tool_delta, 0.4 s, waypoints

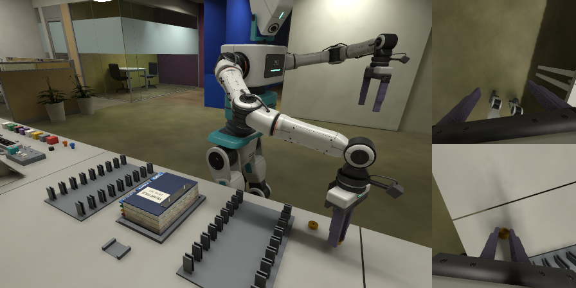R 337 469 477, 0 100 -1, -81 0 -59, 27. L 686 211 1000, 0 100 0, -14 0 -99, 128. Base. Camera 512, 0 38 93, 100 -1 0

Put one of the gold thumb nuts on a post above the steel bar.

R468546459500498474473 L500500500 B500500500
